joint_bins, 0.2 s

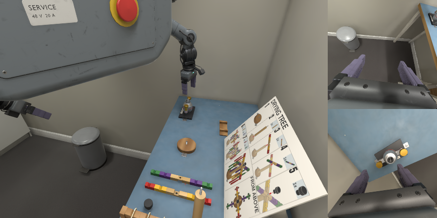R joints 85 19 126 98 51 -13 146, 240 -622 155, 2 -11 -99, -17 98 -12, 82. L joints 36 33 -48 84 -62 -11 -138, 508 84 179, 13 -62 -77, -94 -33 11, 94. Torso joints 680. Camera -340 95 587, 64 -56 -53, -67 -74 -3

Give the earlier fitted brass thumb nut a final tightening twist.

129 110 127 158 120 96 108 255 128 128 128 128 128 128 128 255 128
